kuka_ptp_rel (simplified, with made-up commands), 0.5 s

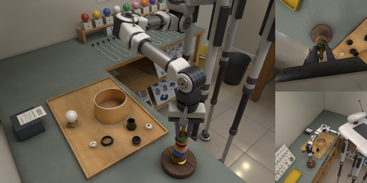R joints -32 102 -98 91 -78 82 44, 368 542 190, 0 1 -100, 97 -23 -1, 27. Torso joints 664. Base. Camera 580 1016 762, -10 -78 -61, -99 14 -3

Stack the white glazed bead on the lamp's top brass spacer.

PTP_REL {A1 1.75, A2 0.69, A3 0.51, A4 3.00, A5 0.26, A6 -0.15, A7 1.23}
GRIP(45.9)
